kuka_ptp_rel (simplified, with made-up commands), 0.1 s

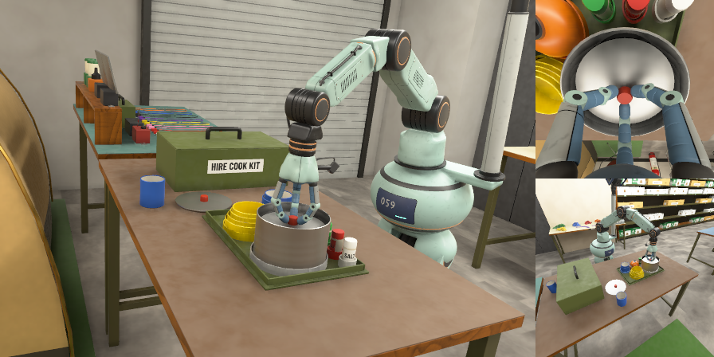R joints -8 48 63 -2 61 -35, 623 82 112, 0 -1 -100, 73 69 -1, 22, tips 0 -19 146, 17 9 145, -17 10 146. Torso joints 275. Base. Camera 1362 762 490, -66 -70 -28, -74 67 9

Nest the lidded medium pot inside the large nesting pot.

PTP_REL {A1 0.09, A2 -0.36, A3 -0.32, A4 0.03, A5 0.69, A6 -0.12}
GRIP(61.7)
SET_thumb({thumb_x 0.0, thumb_y -14.6, thumb_z -0.1})
SET_index({index_x 12.9, index_y 7.5, index_z -0.2})
SET_middle({middle_x -12.9, middle_y 7.6, middle_z -0.1})
